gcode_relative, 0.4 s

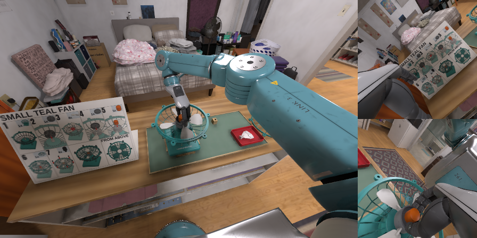R 510 -120 190, -1 1 -100, -99 -16 1, 32, tips 15 23 124, 24 71 126, 6 71 125. L 300 427 317, 0 0 -100, -100 0 0, 96, tips 15 12 123, 21 -106 124, 4 -106 125. Base. Head -14 46. Camera 160 -20 549, 68 -17 -72, -25 -97 0

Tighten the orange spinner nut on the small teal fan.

T1 G91 G1 X0.1 Y0.4 Z0.3 A0.0 B0.2 C5.7 S32.0
